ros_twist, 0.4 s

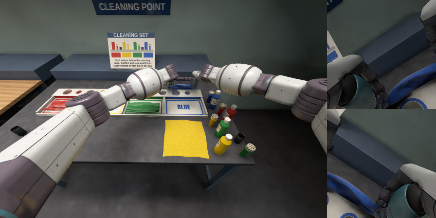R 987 -241 98, 23 -1 -97, 97 -1 23, 0, tips 22 52 151, 29 72 155, 6 69 154. L 982 -60 102, 23 0 -97, -97 0 -23, 0, tips 22 -55 151, 30 -67 154, 6 -67 154. Base. Head 0 46. Camera 201 0 634, 70 0 -72, 0 -100 0

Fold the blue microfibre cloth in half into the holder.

right_twist: {linear: {x: -0.059, y: 0.000, z: -0.013}, angular: {x: 0.01, y: 0.06, z: 0.00}}
right_gripper: {position: 0.000}
right_thumb: {thumb_x: 0.000, thumb_y: 0.000, thumb_z: 0.000}
right_index: {index_x: 0.000, index_y: 0.000, index_z: 0.000}
right_middle: {middle_x: 0.000, middle_y: 0.000, middle_z: 0.000}
left_twist: {linear: {x: -0.064, y: 0.000, z: -0.018}, angular: {x: 0.00, y: 0.05, z: 0.00}}
left_gripper: {position: 0.000}
left_thumb: {thumb_x: 0.000, thumb_y: 0.000, thumb_z: 0.000}
left_index: {index_x: 0.000, index_y: 0.000, index_z: 0.000}
left_middle: {middle_x: 0.000, middle_y: 0.000, middle_z: 0.000}
cmd_vel: {linear: {x: 0.000, y: 0.000}, angular: {z: 0.000}}
head: {pan: 0.00, tilt: 0.00}
